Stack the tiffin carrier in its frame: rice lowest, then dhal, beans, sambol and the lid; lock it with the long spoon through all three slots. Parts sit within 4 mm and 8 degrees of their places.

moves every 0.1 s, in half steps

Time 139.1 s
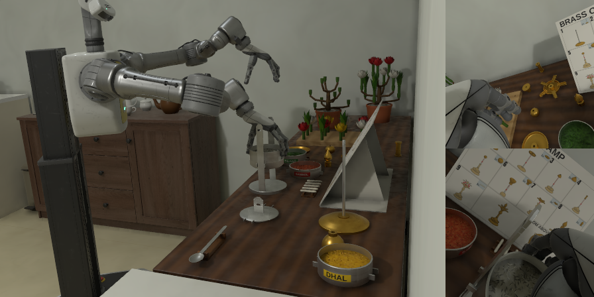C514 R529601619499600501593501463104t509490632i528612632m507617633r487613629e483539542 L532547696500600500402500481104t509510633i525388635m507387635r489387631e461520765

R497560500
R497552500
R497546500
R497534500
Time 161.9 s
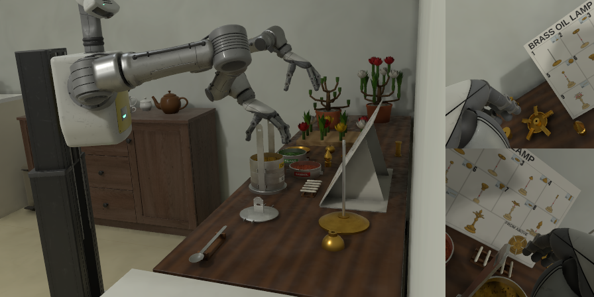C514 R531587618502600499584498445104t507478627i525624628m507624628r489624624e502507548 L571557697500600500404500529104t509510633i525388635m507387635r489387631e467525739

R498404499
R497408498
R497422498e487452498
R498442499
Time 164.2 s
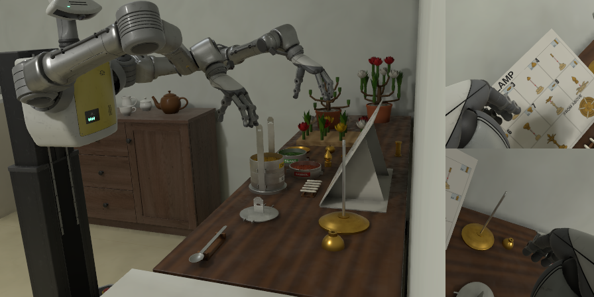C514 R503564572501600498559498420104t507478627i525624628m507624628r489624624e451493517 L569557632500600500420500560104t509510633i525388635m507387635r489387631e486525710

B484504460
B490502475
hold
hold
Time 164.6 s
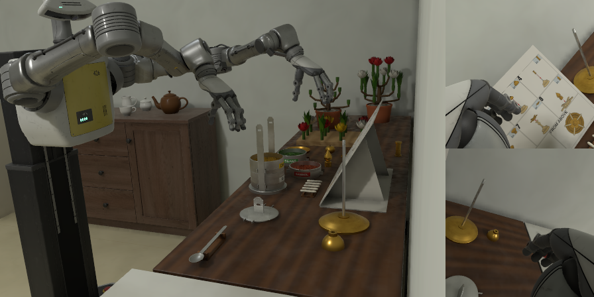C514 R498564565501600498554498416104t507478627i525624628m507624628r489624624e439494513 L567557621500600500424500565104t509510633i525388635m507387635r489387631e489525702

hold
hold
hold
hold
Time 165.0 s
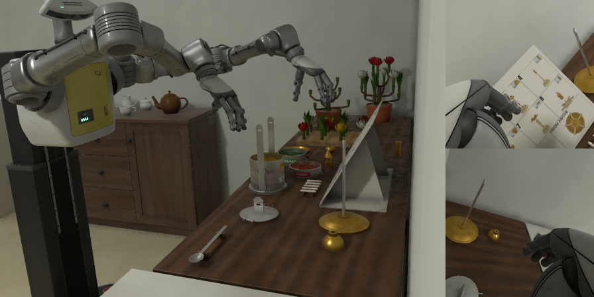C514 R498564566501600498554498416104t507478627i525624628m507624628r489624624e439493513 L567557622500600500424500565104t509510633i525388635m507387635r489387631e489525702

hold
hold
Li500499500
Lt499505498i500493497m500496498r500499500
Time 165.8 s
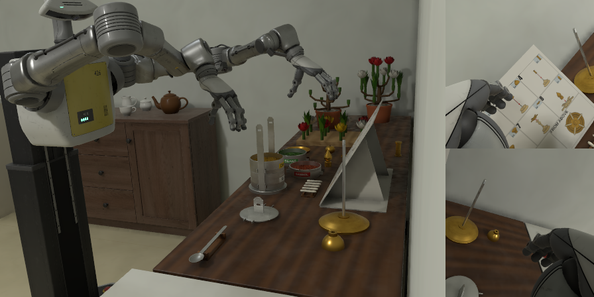C514 R498564566501600498554498416104t507478627i525624628m507624628r489624624e439493513 L567557622500600500424500565104t506535619i525362617m507364619r489365616e489525702

Li500493491m500492492r500492492
Lt500502497m500495496r500495494
Lm500497497
R498496489500498500500 L495502506500502500500t500500499i500503503m500503503r500503503
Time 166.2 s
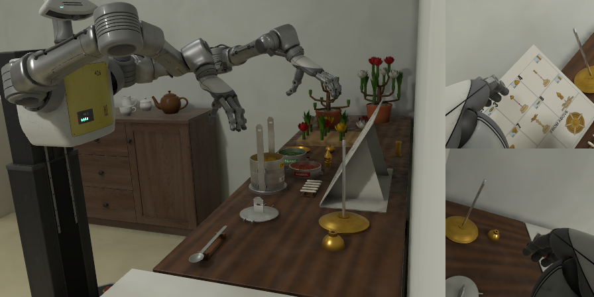C514 R498564565501600498555498416104t507478627i525624628m507624628r489624624e439493513 L567557622500600500424500565104t506539615i525358612m507358613r489358609e489525702

R503492462500490500500 L493520527500512500500t500495503i500507507m500508507r500509509
R508486434502480501500 L488538551500522500500t501493507i500510510m500511510r500512511
R514482413503474500500 L485550568500528500500t501490509i500511509m500511509r500508507
R516480400503472500500 L485558578500530500500t501490507i500505504m500505504r500505504
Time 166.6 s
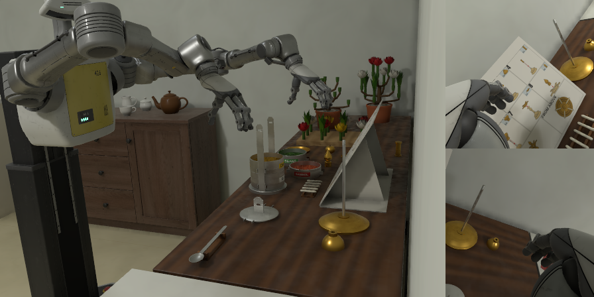C514 R501561550500600499567499426104t507478627i525624628m507624628r489624624e431494501 L565566634500600500437500577104t506530623i525370623m507371624r489370620e485528711

R517478396502470501500e436502425 L485560581500532500500t501495504i500505504m500504503r500503502
R517480403500472500500e438502435 L484560583500532500500
R514482421501476498500e449504451 L484560583500532500500r500501501
R508488442501482498500 L485560581502532501500t500499500
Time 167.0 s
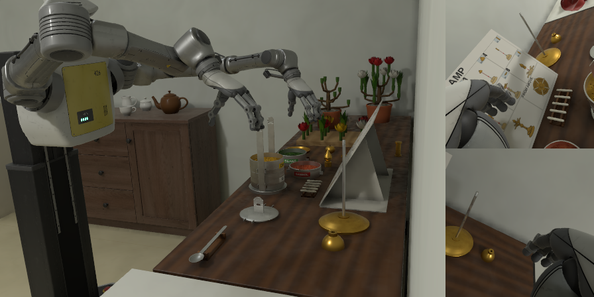C514 R504557531500600500580500441104t507478627i525624628m507624628r489624624e418494487 L562580652501600499457501590104t507526626i525373626m507373626r489372622e479533721

R504494468 L487562582502532501500t499495502i500506502m500503501
L485560581502532501500t500502499i500501500m500499500
R497498500500500500500 L484560583502532501500t500502499i500499499
L484560583500532500500t500501499i500497499m500499500
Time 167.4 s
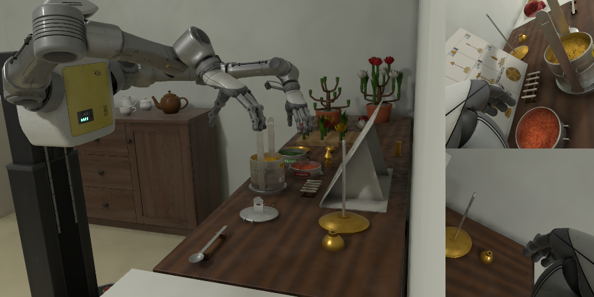C514 R505557529500600500582500443104t507478627i525624628m507624628r489624624e415494485 L560594670500600499480501598104t507526626i525374626m507372626r489372622e476538724

L485560581500532500500
L484556575503532500500
L487546562503526500500
L490534545502518501500
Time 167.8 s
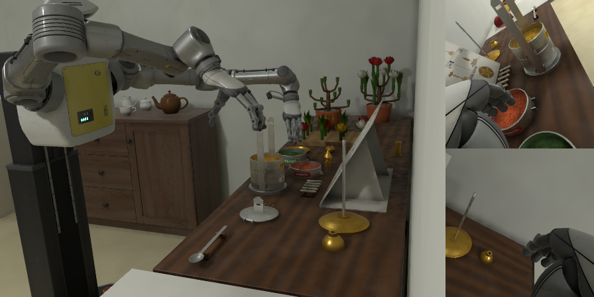C514 R505557529500600500582500442104t507478627i525624628m507624628r489624624e415494485 L557606686500600499501501600104t507524626i525373626m507373627r489372622e475544723

L495516521502510501500
hold
hold
L496496499
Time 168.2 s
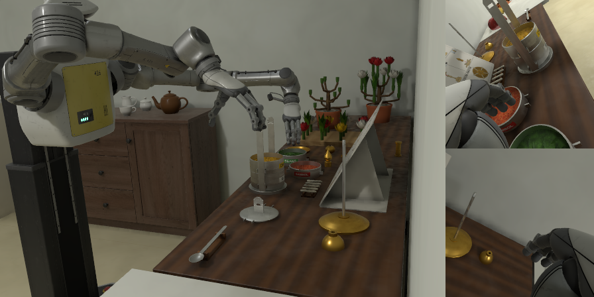C514 R505557529500600500582500442104t507478627i525624628m507624628r489624624e415494485 L557607687500600500505500600104t507524626i525373626m507373627r489372622e476545722

hold
L497504500
L497524498e508508486
L497544498
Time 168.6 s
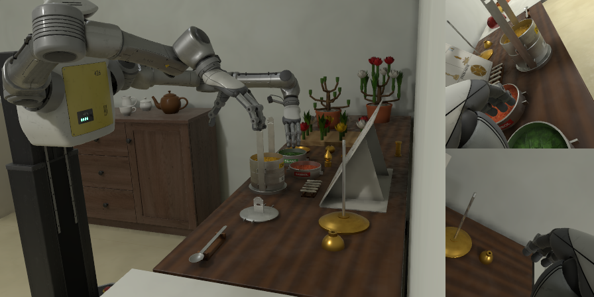C514 R505557529500600500582500442104t507478627i525624628m507624628r489624624e415494485 L557611687500600500504500600104t507524626i525373626m507373627r489372622e477546721

L497558498501500498500
L497560498
L497546498
L497530498
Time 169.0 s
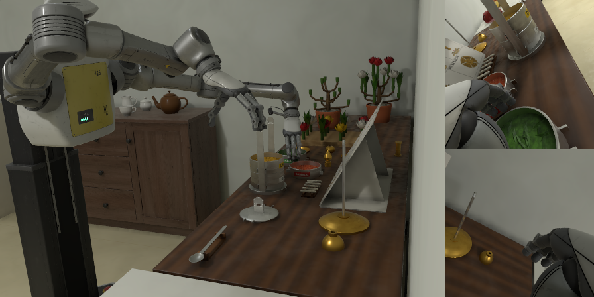C514 R505557529500600500582500442104t507478627i525624628m507624628r489624624e415494485 L557623687500600500504500600104t507524626i525373626m507373627r489372622e477552718

L496512499
hold
hold
hold
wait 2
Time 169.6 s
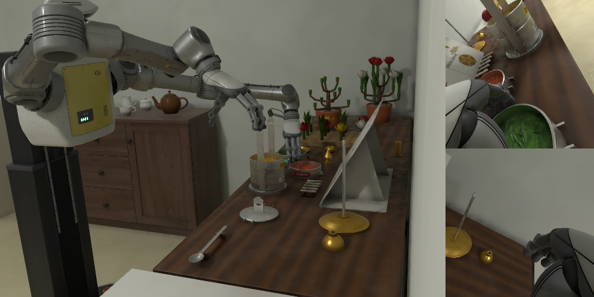C514 R505557529500600500582500442104t507478627i525624628m507624628r489624624e415494485 L557624687500600500504500600104t507524626i525373626m507373627r489372622e477553717

L495494496
hold
hold
hold
Lt500501500i501507505m500508506r500507506
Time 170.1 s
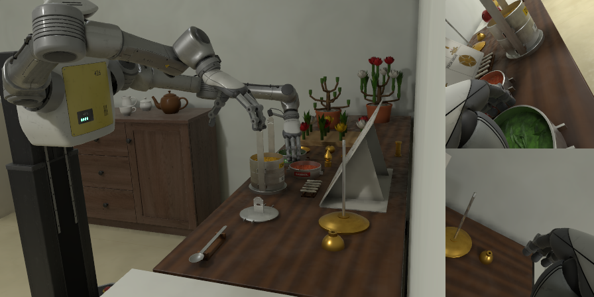C514 R505557529500600500582500442104t507478627i525624628m507624628r489624624e415494485 L557624687500600500504500600104t507524626i525373626m507373627r489372622e477553718

Lt501491505i501517506m500514505r500518506
Lt502483508i501519506m500515505r500518506
Lt502482506i500519505m500517503r500519504
Lt503480504i499515503m500515503r500518503
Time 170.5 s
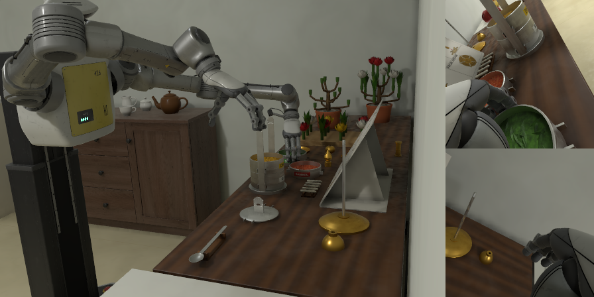C514 R505557529500600500582500442104t507478627i525624628m507624628r489624624e415494485 L557624687500600500504500600104t508518630i526389632m507386633r489389629e477552718

Li499518503m500516502r500519502
Lt503481504m500513501r500519501
Li499517502
hold
hold
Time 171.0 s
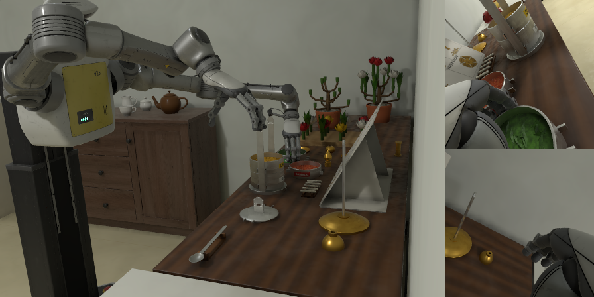C514 R505557529500600500582500442104t507478627i525624628m507624628r489624624e415494485 L557624687500600499504501600104t508516630i526392633m506388634r488392630e477553718

L497468498
L497434498
L496404495501496498500e497452525
L493390490500494500500e494444525
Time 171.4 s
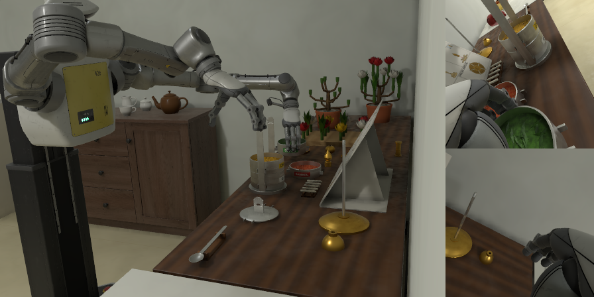C514 R505557529500600500582500442104t507478627i525624628m507624628r489624624e415494485 L557609686500600501503499600104t508516630i526392633m506389634r488392630e476547722

L490386483500492500500
L488392476500488500500
L486396468500482500500
L482400460497478500500
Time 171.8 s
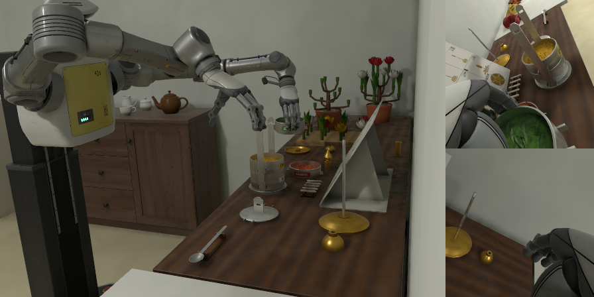C514 R505557529500600500582500442104t507478627i525624628m507624628r489624624e415494485 L555587680500600501492499600104t508516630i526392633m506389634r488392630e472535729

L478406452497472500500
L474412444498468499500e483452520
L473422438498466499500
L473434435497464500500
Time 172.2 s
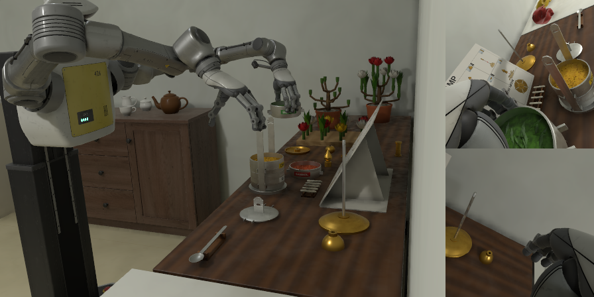C514 R505557529500600500582500442104t507478627i525624628m507624628r489624624e415494485 L550569668501600500468500595104t508516630i526392633m506389634r488392630e467525734

L472446433497464500500
L471454434498464499500
L473460435498464499500
L473466435498464499500
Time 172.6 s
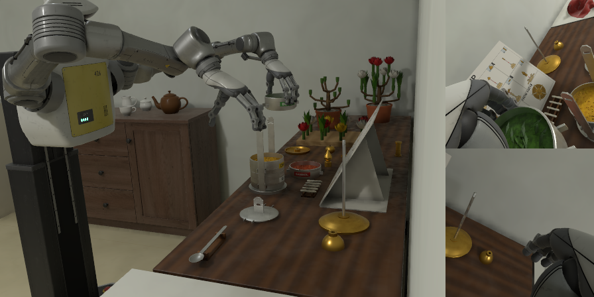C514 R505557529500600500582500442104t507478627i525624628m507624628r489624624e415494485 L544561654501600500443501582104t508516630i526392633m506389634r488392630e466520735

L472470433498464499500
L472476433497464500500
L472480433497464500500
L473482435500464500500
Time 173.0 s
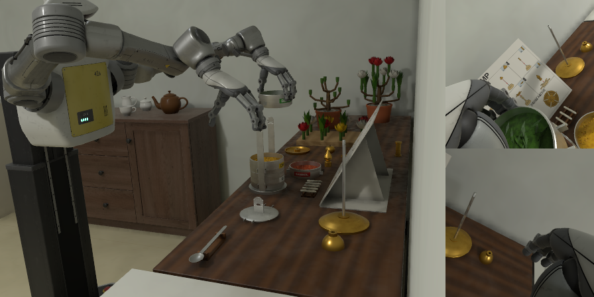C514 R505557529500600500582500442104t507478627i525624628m507624628r489624624e415494485 L539556640501600499423501563104t508516630i526392633m506389634r488392630e470520731

L473484435500464500500
L471484434498464499500
L471486434498464499500
L471488434500464500500
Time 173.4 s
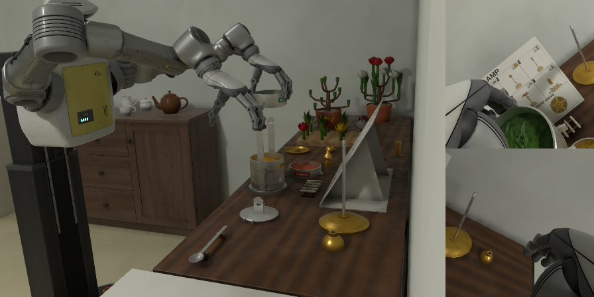C514 R505557529500600500582500442104t507478627i525624628m507624628r489624624e415494485 L533553626502600499408502540104t508516630i526392633m506389634r488392630e478523721

L472494433500464500500
L475506437501466498500e545512422
L480528453501476498500e533520442
L487542473500486500500e518524466
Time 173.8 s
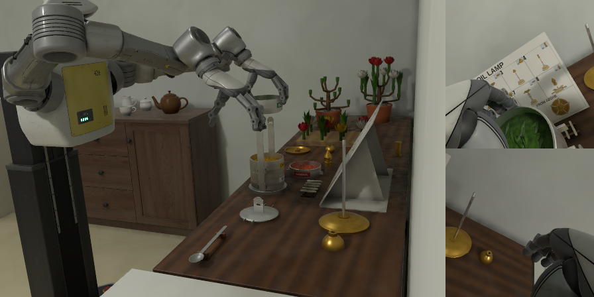C514 R505557529500600500582500442104t507478627i525624628m507624628r489624624e415494485 L529558614503600500402503519104t508516630i526392633m506389634r488392630e487526707

L492530491
L496508499
L496498502500500500500
L497496500
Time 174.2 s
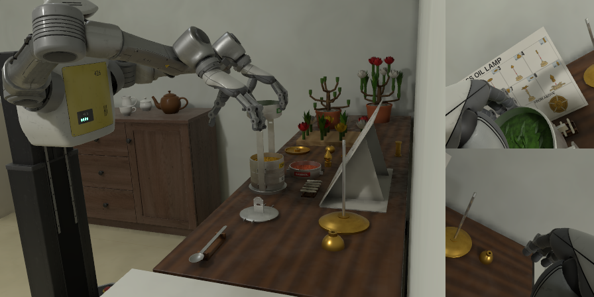C514 R505557529500600500582500442104t507478627i525624628m507624628r489624624e415494485 L529561614502600500401502517104t508516630i526392633m506389634r488392630e488528706

L498498499
L498508499
L497518500503502500500
L497520500
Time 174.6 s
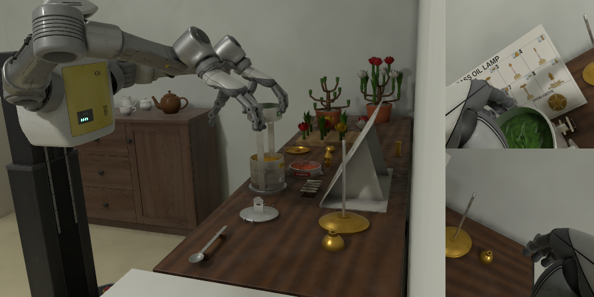C514 R505557529500600500582500442104t507478627i525624628m507624628r489624624e415494485 L529564614502600501402502518104t508516630i526392633m506389634r488392630e488529706

L497518500500500500500
L497510500
L497502500
hold
hold
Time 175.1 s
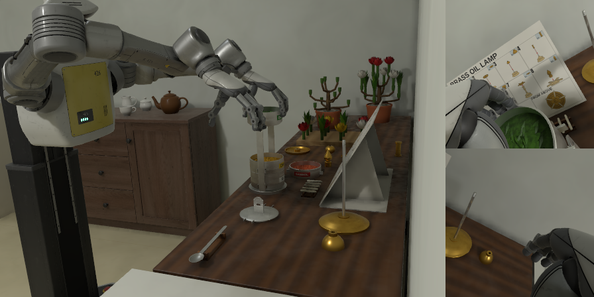C514 R505557529500600500582500442104t507478627i525624628m507624628r489624624e415494485 L529566614502600500402502518104t508516630i526392633m506389634r488392630e488531706

L498512499
L498528499
L497540500500502500500
L497544500
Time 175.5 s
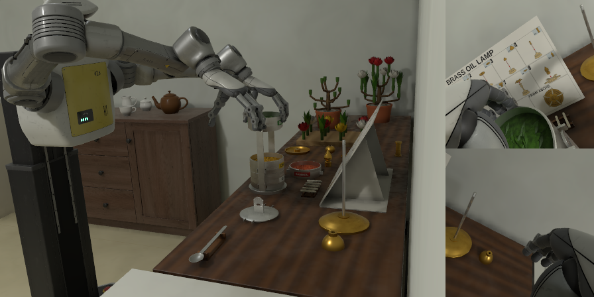C514 R505557529500600500582500442104t507478627i525624628m507624628r489624624e415494485 L529572614502600500402502518104t508516630i526392633m506389634r488392630e487534706

L497552500
L497556500
L497556500
L496556499e496530499
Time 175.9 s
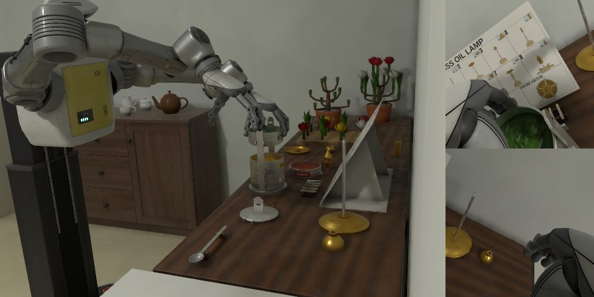C514 R505557529500600500582500442104t507478627i525624628m507624628r489624624e415494485 L529584614502600500402502518104t508516630i526392633m506389634r488392630e486542707

L496550499e497524498
L497542500
L498532499
L497522500
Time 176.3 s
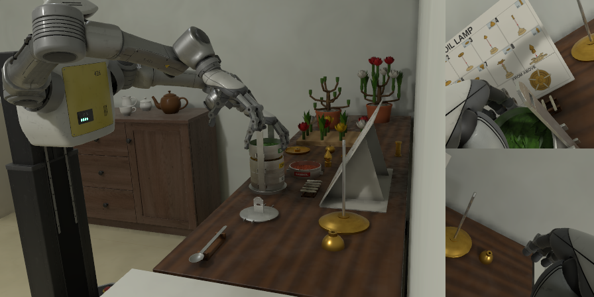C514 R505557529500600500582500442104t507478627i525624628m507624628r489624624e415494485 L529595614502600500402502518104t508516630i526392633m506389634r488392630e485547707

L497510500
hold
hold
hold
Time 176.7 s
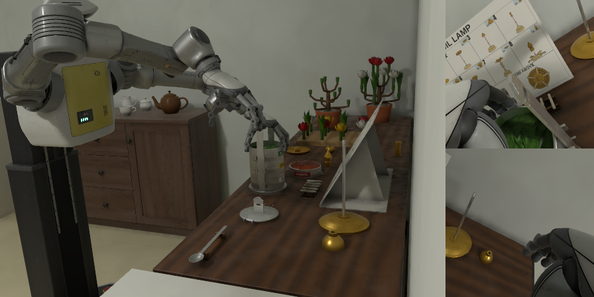C514 R505557529500600500582500442104t507478627i525624628m507624628r489624624e415494485 L529596614502600500402502518104t508516630i526392633m506389634r488392630e485548707

Lt501492502i499508501m500507500r500509501
Lt500499500i500500501m500500501r500500501
Lt500501500i500499500m500499500r500499500
Lt500501499
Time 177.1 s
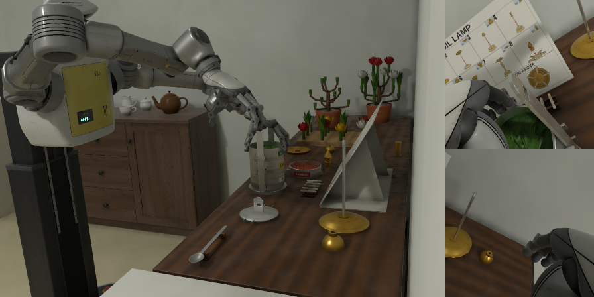C514 R505557529500600500582500442104t507478627i525624628m507624628r489624624e415494485 L529596614502600500402502518104t508517630i526389633m506386634r488389630e485548707

Lt500501499i500501500m500500499r500500499
Li500499500m500499500
Lt500504497i500495500m500495499r500496500
L498492499t499509496i499493499m500491496r501490498
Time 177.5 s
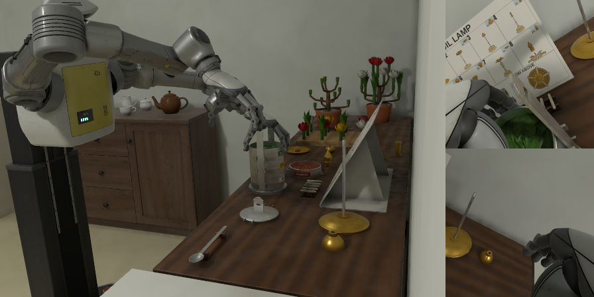C514 R505557529500600500582500442104t507478627i525624628m507624628r489624624e415494485 L529596614502600500402502518104t508520627i526386633m506383633r488387629e485548707

L498468499t499511495i499490496m500490494r501486494
L499438502t499510494i499487492m500491494r501489494
L502414504500504500500t499507496i500490494r500492495
L507402508500510500500t499505498i500495497e505438511
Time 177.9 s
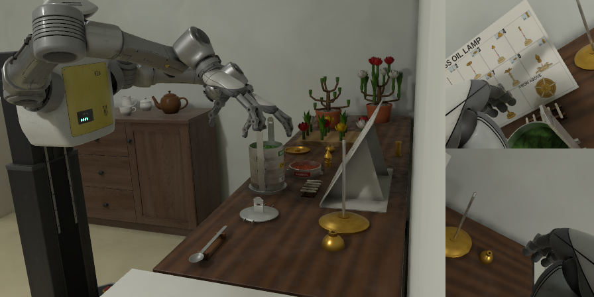C514 R505557529500600500582500442104t507478627i525624628m507624628r489624624e415494485 L529582614502600500402502521104t507524626i525373626m506373626r489373623e486542707

L515408516500520500500
L524426525500528500500t500503499
L529458528500534500500t500499500
L529486531500536500500t500497501
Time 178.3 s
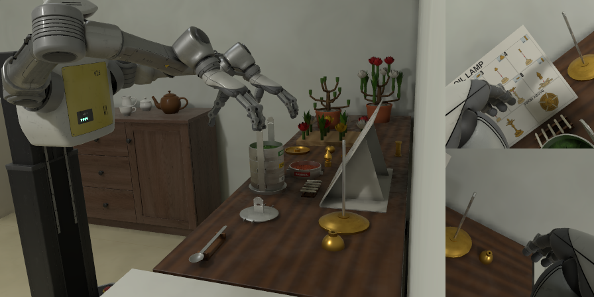C514 R505557529500600500582500442104t507478627i525624628m507624628r489624624e415494485 L535569619502600500409502542104t507527625i525373626m506373626r488372622e483530714

L529508531500536500500t500497501
L530520530500536500500
L530528530500534500500t500499500
L529534531499534502500
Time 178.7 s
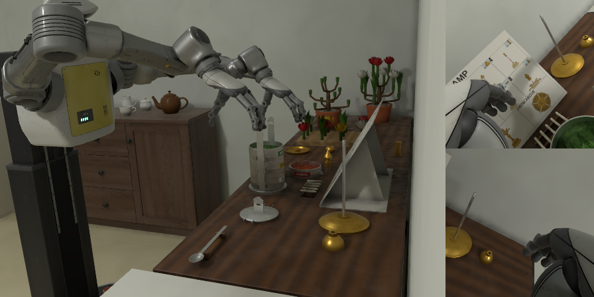C514 R505557529500600500582500442104t507478627i525624628m507624628r489624624e415494485 L542575626501600500424501565104t507524626i525373626m506373626r488372622e479530720

L530540530500536500500
L530546530500536500500
L530548530500536500500
L530548530500536500500
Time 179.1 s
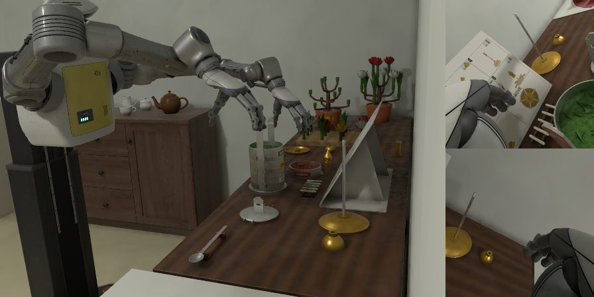C514 R505557529500600500582500442104t507478627i525624628m507624628r489624624e415494485 L549585632500600499444501583104t507524626i525373626m506373626r488372622e478532721

L529550528500534500500
L529552528501534498500
L530550530501536498500
L530550530501536498500
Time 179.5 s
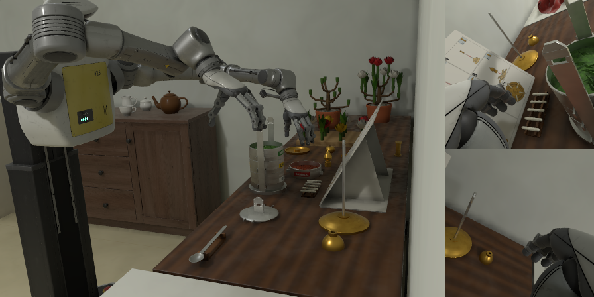C514 R505557529500600500582500442104t507478627i525624628m507624628r489624624e415494485 L557597639500600499468501595104t507524626i525373626m506373626r488372622e481537717

L530550530501536498500
L529550528503536500500
L523540522503530500500
L515530516501522498500
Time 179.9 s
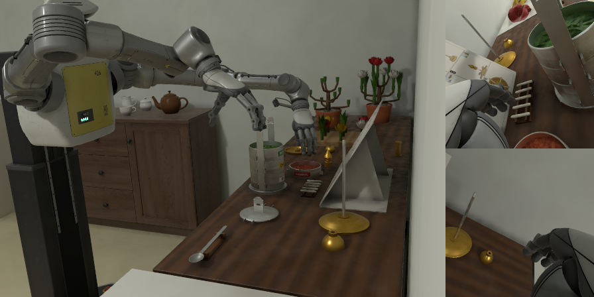C514 R505557529500600500582500442104t507478627i525624628m507624628r489624624e415494485 L563607645500600500492500600104t507524626i525373626m506373626r488372622e485544708

L506514509501512498500
hold
hold
hold
